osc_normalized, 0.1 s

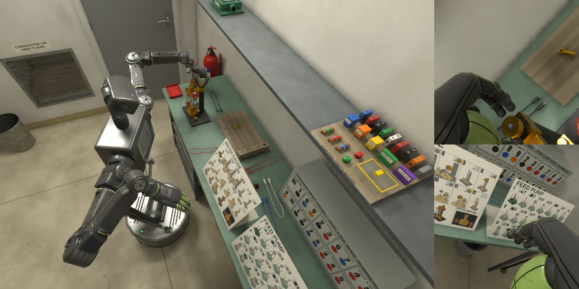R 303 -314 1205, -1 0 -100, 100 1 -1, 96, tips 15 -12 123, 21 106 124, 4 106 125, -13 107 122, -28 104 102. L 321 587 1112, -1 0 -100, -98 -22 1, 35, tips 15 -22 125, 24 -72 126, 6 -72 125, -10 -40 66, -21 -40 59. Base. Camera 469 -683 2114, 0 60 -80, 100 6 4

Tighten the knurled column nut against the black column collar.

[0.000, 0.000, 0.000, 0.000, 0.000, 0.000, -1.00, 0.000, 0.000, 0.000, 0.000, 0.000, 0.000, 0.000, 0.000, 0.000, 0.000, 0.000, 0.000, 0.000, 0.000, 0.000, 0.000, 0.001, -0.007, -0.001, -0.001, -0.005, 0.28, 0.000, 0.000, 0.000, 0.000, 0.000, 0.000, 0.000, 0.000, 0.000, 0.000, 0.000, 0.000, 0.000, 0.000, 0.000, 0.000, 0.000, 0.000]
